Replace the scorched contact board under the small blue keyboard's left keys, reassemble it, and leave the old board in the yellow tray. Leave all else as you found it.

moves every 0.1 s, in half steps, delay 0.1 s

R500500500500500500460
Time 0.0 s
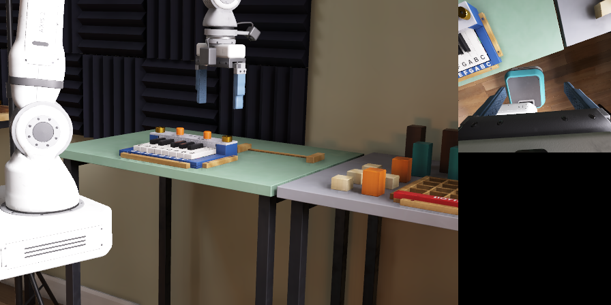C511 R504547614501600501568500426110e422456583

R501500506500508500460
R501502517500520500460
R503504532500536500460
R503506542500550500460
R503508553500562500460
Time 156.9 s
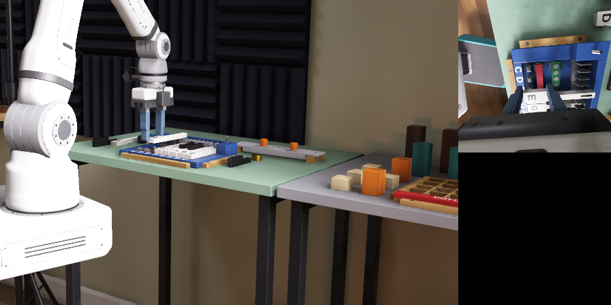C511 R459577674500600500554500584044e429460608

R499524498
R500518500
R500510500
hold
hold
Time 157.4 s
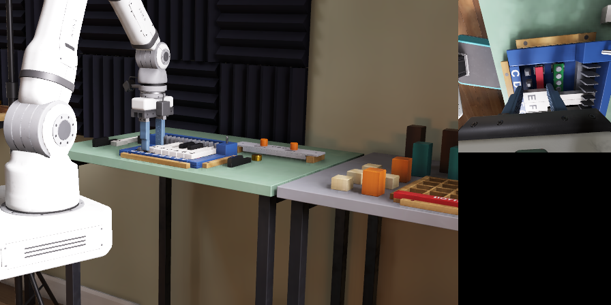C511 R460583674500600500555500584044e430461611

hold
R500500500500500500510
R500500500500500500508
hold
hold
R500498500
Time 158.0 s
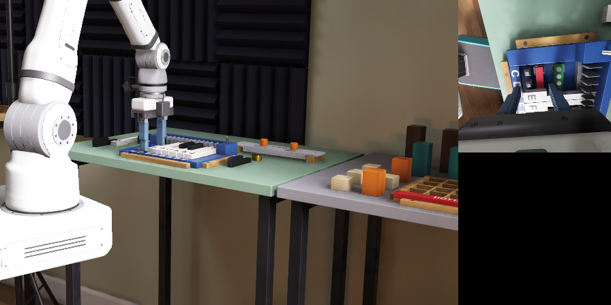C511 R460583674500600500555500584052e430462611

R500490500
R500482500
R500470500
R501460502498502501466
R501456517500514500500
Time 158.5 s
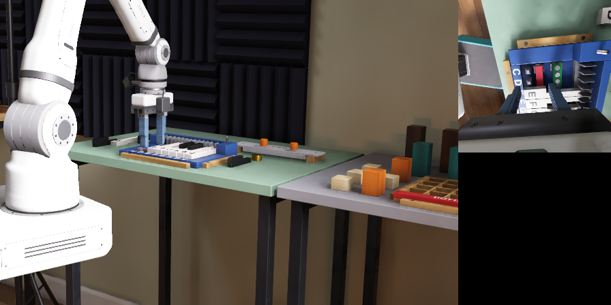C511 R459580674500600500555500584052e429461609

R502460536500528500500
R502472556500544500500
R502482571500554500500
R503488577500560500500
R505494578500562500500
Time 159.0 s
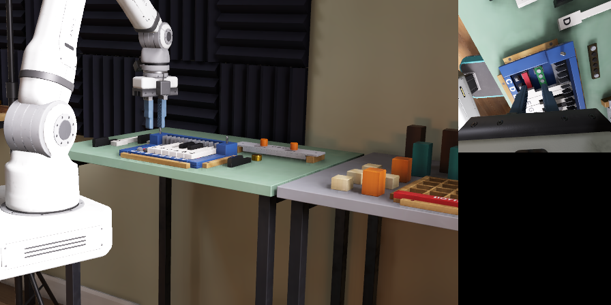C511 R460570685500600500578500563021e429462612

R505500578500562500500
R505502578500562500500
R504504576502562499500
R503508577502562499500
R503512577502562499500
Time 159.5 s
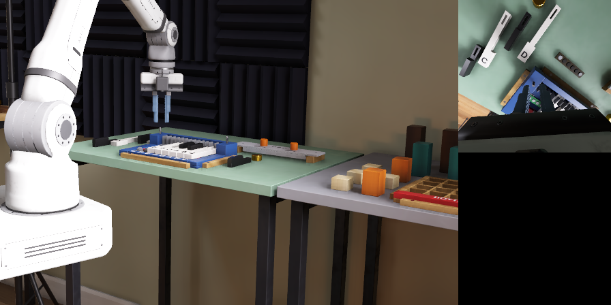C511 R461570706500600500599500510018e433469628

R504516576500560500500
R503520573500558500500
R503526568500554500500
R503526553502542499500
R502524536502530499500
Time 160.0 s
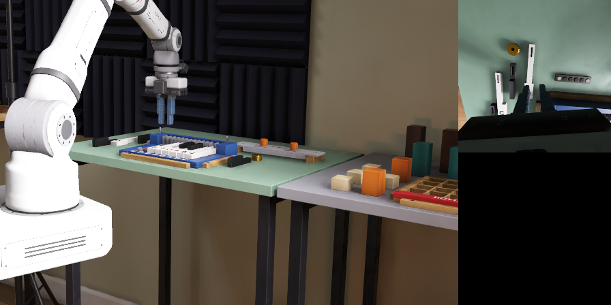C511 R462575726500600499590500457018e436481644

R501512517
R500504504500504500500
hold
hold
R500510500
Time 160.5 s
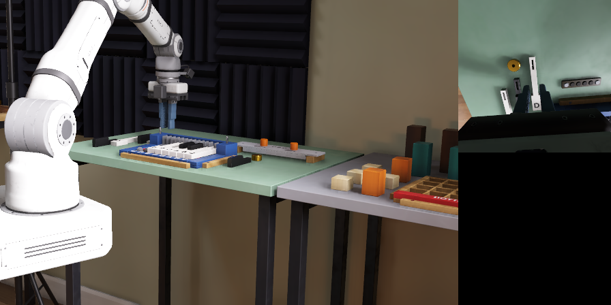C511 R462578731500600500583500445018e437485648

R501522502
R501530502
R500532500
R499528498
R500522500
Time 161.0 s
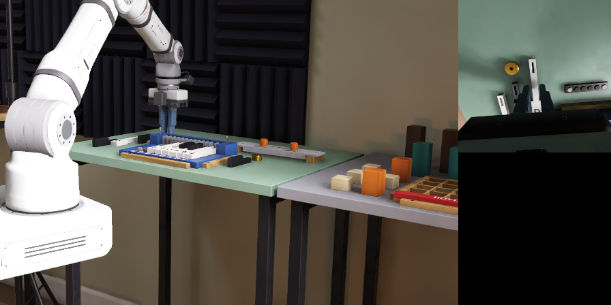C511 R462584731500600500584500445018e438487650

R500512500
hold
hold
R500500500502500499490
hold
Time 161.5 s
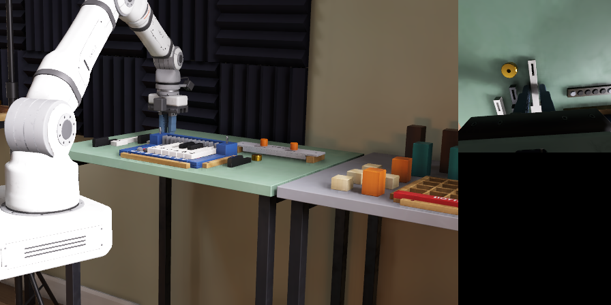C511 R462587731500600500584500445018e438488651

hold
R500500500
hold
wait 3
R500494500
R500486500
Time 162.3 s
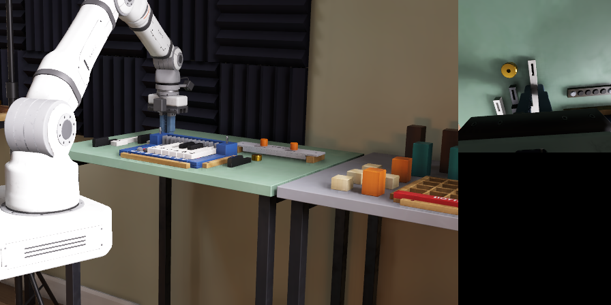C511 R462587731500600501584500445011e438488651

R500476500
R499468498
R501456487
R501446471
R503444446
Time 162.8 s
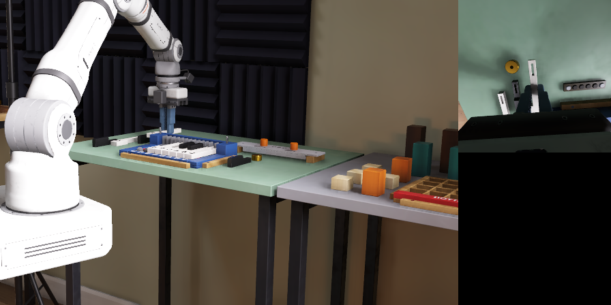C511 R463580730500600501584500445011e437485648

R504450429
R505460415
R504470409
R506482406
R506492406
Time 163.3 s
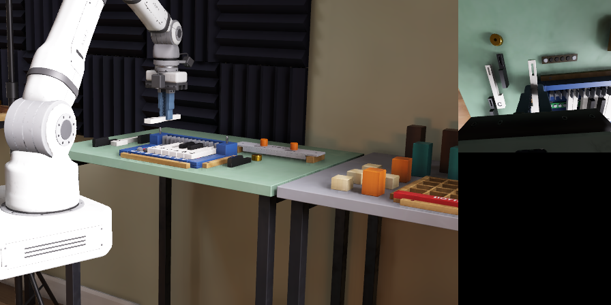C511 R464568711500600501584501445011e435471631

R505508411
R504520418
R503528440498498501500
R501530462
R502520484
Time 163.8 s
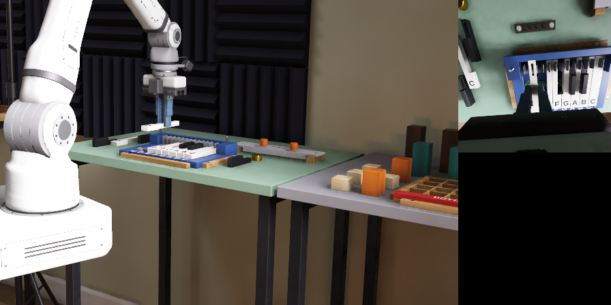C511 R465570690500600501584501445011e432464616

hold
hold
R500500500
hold
R498510501500502500500
R498522501
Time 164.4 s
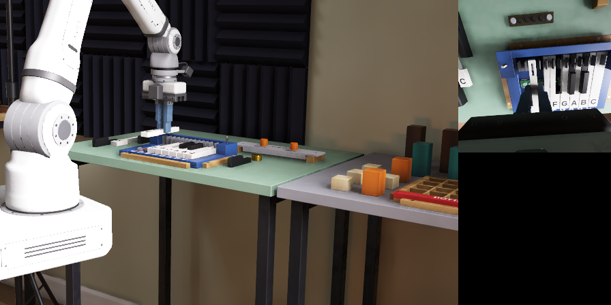C511 R465574687500600500584500446011e433464616

R498528501
R500526500
R500526500
R500526500
R500518500
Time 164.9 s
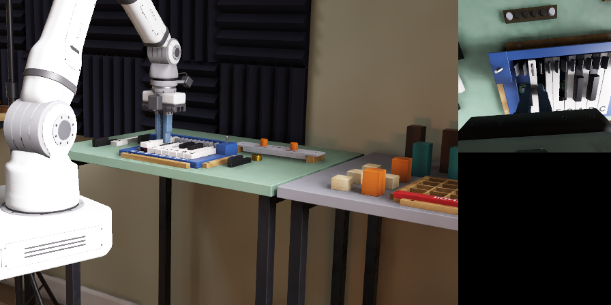C511 R465581687500600500584500445011e434465619

R499508498
hold
R500500500
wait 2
R500500500500500500510
R500500500500500500506
hold
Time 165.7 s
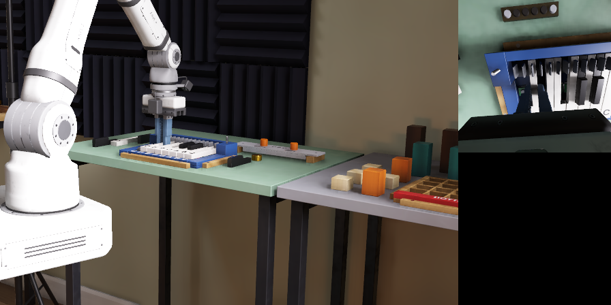C511 R465583687500600500584500445011e435466621

hold
R500496500
R500488500
R500476500
R499464498
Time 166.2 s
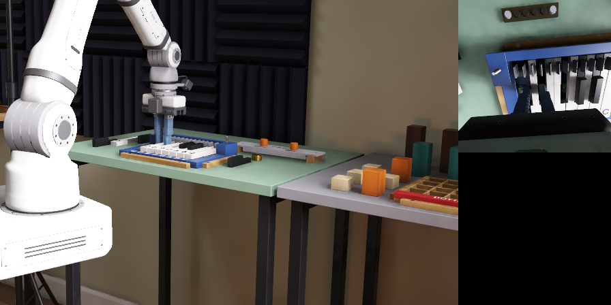C511 R465582687500600500584500445017e434466620

R493456509
R482454525
R470464546
R455476563
R447488575
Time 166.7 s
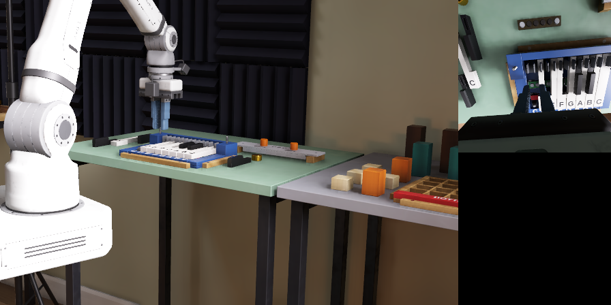C511 R461572692500600500584500445017e431464618

R446496577
R446504577500500500500
R446510577
R447518575500500500500
R450524571
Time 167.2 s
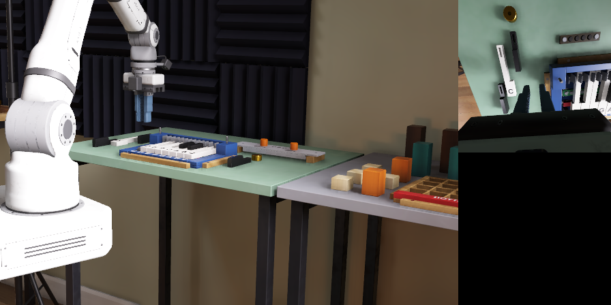C511 R447571712500600500584500445017e428470632

R458528559
R471528543
R484522524
R493510509
hold
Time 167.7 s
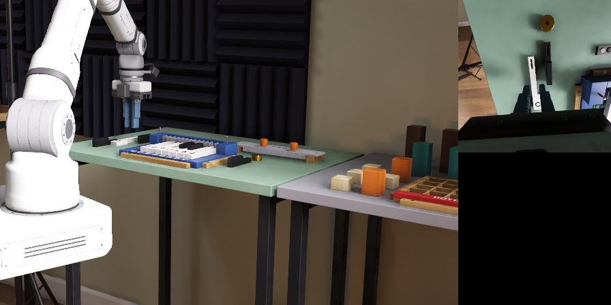C511 R437578726500600499584500445017e425478644

hold
hold
R502510499
R502520499
R500530500
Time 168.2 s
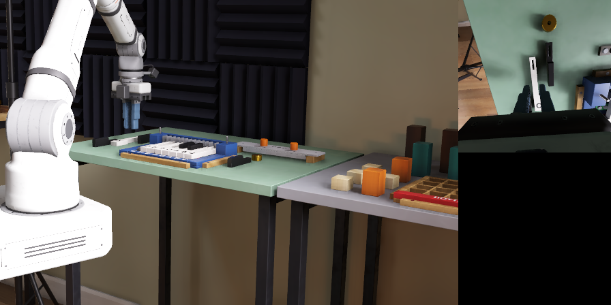C511 R437579726500600500584500445017e425479644

R500532500
R500528500
R500520500
R500512500
R500506500
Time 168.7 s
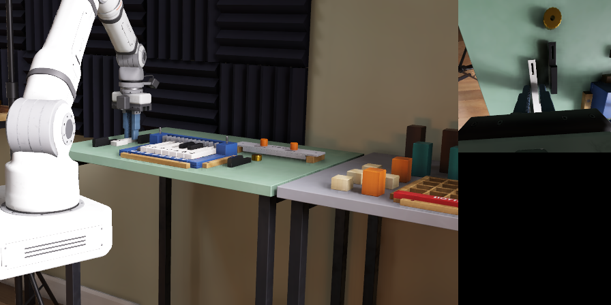C511 R437586727500600500584500445017e426481647

hold
hold
R500500500500498500491
hold
hold
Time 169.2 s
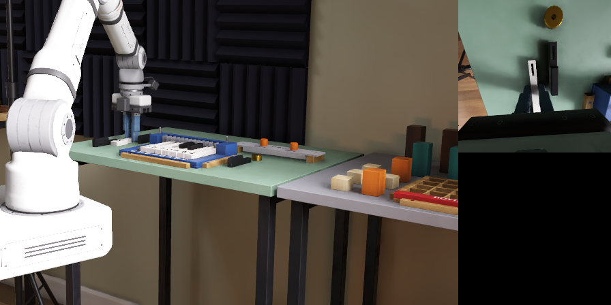C511 R437587727500600500584500446012e426481647

hold
hold
R500500500500500500497
R500500500500500500497
R500500500500500500497
R500500500500500500504
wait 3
R500492500
R500482500
R500468500
R499456498
R503444492
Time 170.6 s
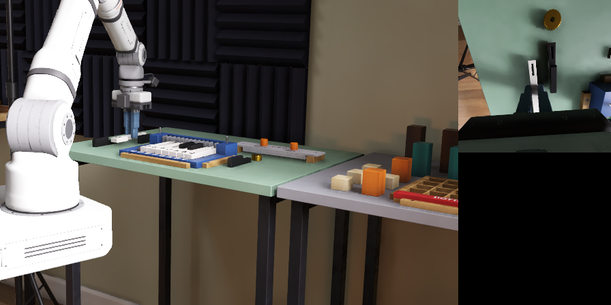C511 R437584727500600500584500446011e426480646

R511436480
R523434462
R535438444500502500500
R544450429
R547466421
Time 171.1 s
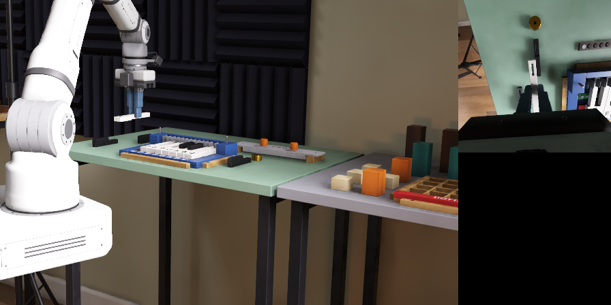C511 R442567719500600500584500445011e426472635

R550484418
R550500418
R548522423
R541538433
R528544453
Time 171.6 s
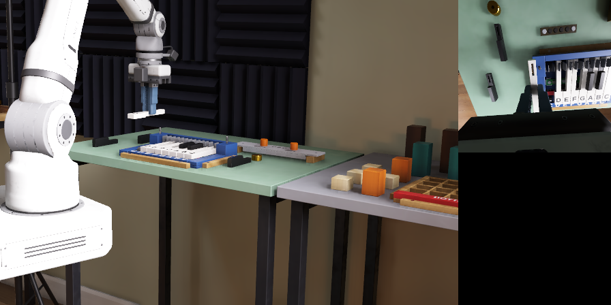C511 R455565698500600500584500445011e429464619

R515538474
R506524489
hold
hold
hold
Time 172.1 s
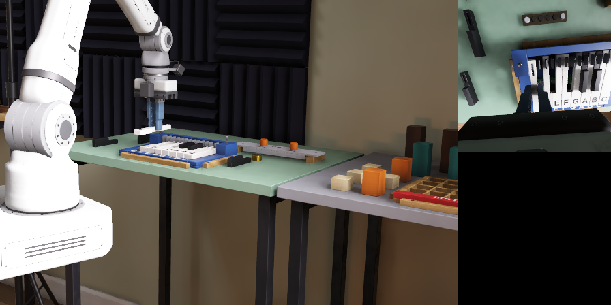C511 R459573691500600500584500445011e431464618

R498508501
R498518501
R498524501
R501522502
R500522500
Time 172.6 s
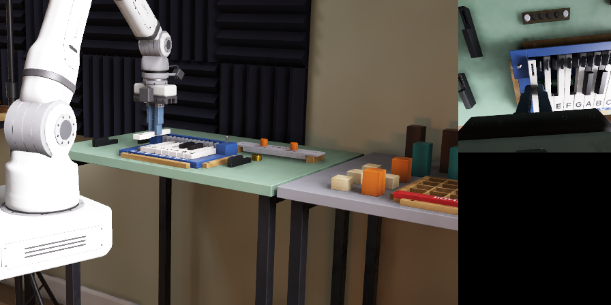C511 R459577691500600500584500445011e431465619

R500522500
R500522500
R500520500
R500514500
R500508500
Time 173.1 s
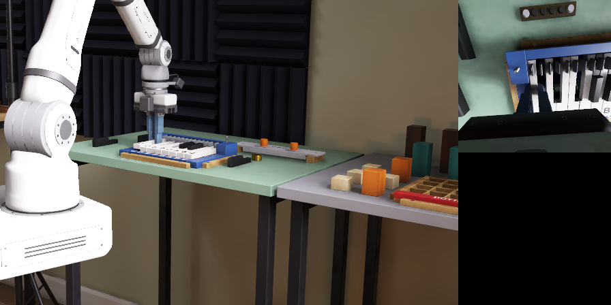C511 R459582691500600500584500445011e432466622

hold
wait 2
R500500500500500500510
R500500500500500500506
hold
hold
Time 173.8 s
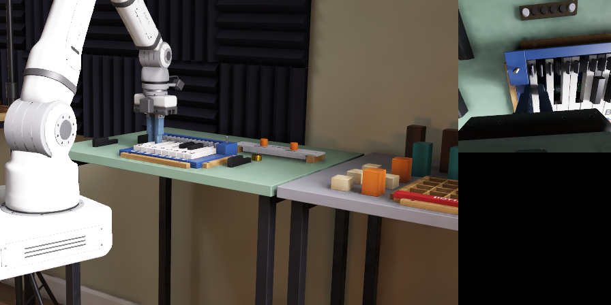C511 R459583691500600500584500445017e432466623

R500496500
R500490500
R500482500
R499474498
R487470506
